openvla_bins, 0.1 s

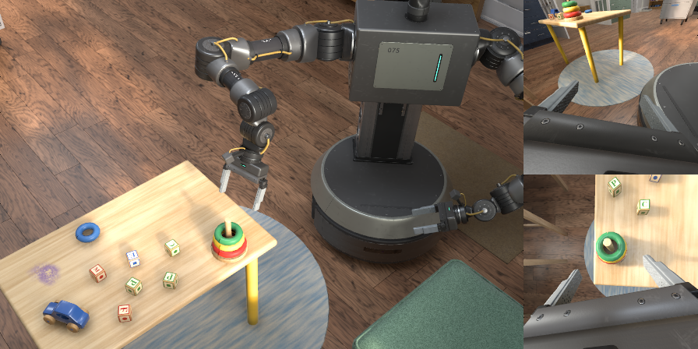R -64 64 1745, -25 89 39, -80 -41 43, 110. L 501 151 1978, -94 19 28, 18 -43 89, 110. Camera 1896, 0 -72 -70

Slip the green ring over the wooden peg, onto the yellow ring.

129 125 126 128 128 127 255 128 128 128 128 128 128 255
